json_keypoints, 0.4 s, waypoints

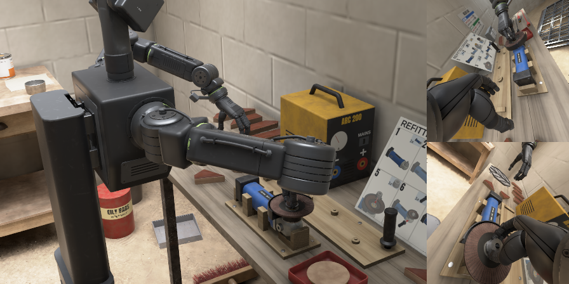R 417 -159 125, 0 -3 -100, 31 95 -3, 20, tips 12 22 104, 21 53 105, 6 57 105, -8 36 47, -18 35 43. L 436 193 180, 0 0 -100, -50 87 0, 62, tips 13 -2 104, 17 -76 105, 3 -77 105, -10 -77 102, -23 -76 91. Base. Camera -285 -1181 856, 39 82 -41, 89 -45 -5
{"right": {"points": [416.7, -155.5, 245.1, 410.2, -177.6, 125.6, 422.8, -139.6, 124.6], "thumb": [12.0, 22.3, 104.5], "index": [20.6, 53.2, 105.1], "middle": [6.3, 56.7, 104.8], "ring": [-8.3, 36.0, 46.7], "little": [-18.2, 35.2, 42.5]}, "left": {"points": [436.2, 193.5, 299.7, 415.8, 228.5, 179.5, 456.7, 157.6, 179.8], "thumb": [12.6, -2.2, 104.5], "index": [17.2, -76.2, 105.1], "middle": [3.0, -77.2, 104.8], "ring": [-10.4, -76.9, 102.1], "little": [-23.0, -76.3, 91.2]}, "base": [0.0, 0.0, 0.000]}

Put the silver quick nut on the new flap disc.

{"right": {"points": [416.9, -157.0, 245.1, 404.0, -160.9, 125.2, 427.9, -153.4, 125.0], "thumb": [16.6, 42.3, 97.5], "index": [18.7, 44.0, 102.2], "middle": [5.3, 44.3, 100.8], "ring": [-8.4, 35.3, 47.3], "little": [-17.9, 35.2, 42.5]}, "left": {"points": [436.1, 191.5, 299.8, 415.3, 227.6, 179.9, 457.0, 156.0, 179.8], "thumb": [12.6, -2.1, 104.5], "index": [17.2, -76.4, 105.1], "ring": [-10.4, -77.1, 102.0], "little": [-23.4, -78.2, 90.5]}, "base": [0.0, 0.1, 0.000]}
